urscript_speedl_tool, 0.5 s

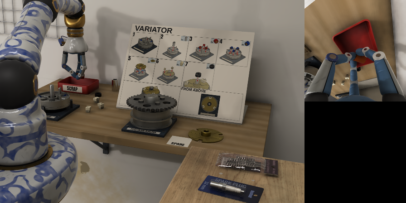R -274 413 1515, 0 100 -1, 96 0 29, 7, tips 0 -5 141, 14 2 144, -14 2 144. Base. Camera 473, 1 32 95, 100 -3 0

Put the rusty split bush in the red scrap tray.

speedl(in_tool([0.005, 0.005, 0.043, 0.00, 0.00, 0.00]), a=5)
rq_move(212)
set_thumb([0.000, 0.000, 0.000])
set_index([0.000, 0.000, 0.000])
set_middle([0.000, 0.000, 0.000])
set_base([0.000, 0.000, 0.000])
